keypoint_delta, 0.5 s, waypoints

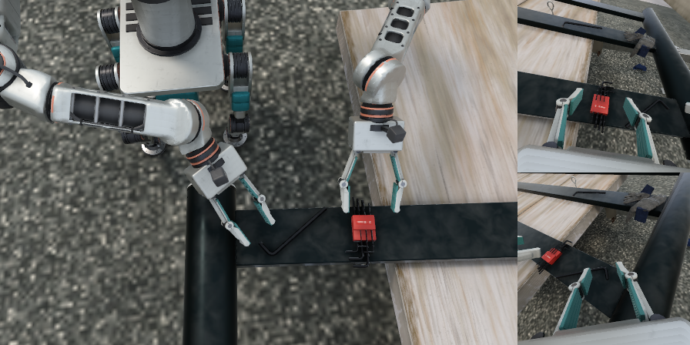R -15 950 281, 49 67 -56, -75 0 -66, 55. L 225 946 327, 0 64 -77, -100 0 0, 90. Camera 1071, -1 92 39, 100 1 0

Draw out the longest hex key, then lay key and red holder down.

R492466510500501500500501500 L501467512499499500499500499
